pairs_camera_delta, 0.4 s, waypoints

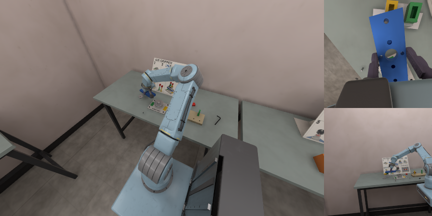R -142 -125 903, -27 45 85, 71 -51 49, 56. Camera 684, 0 -68 -73

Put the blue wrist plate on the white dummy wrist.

position x=+85 y=+50 z=-47 rotation rx=+1.5 ry=-12.0 rz=-10.2 grip=-10
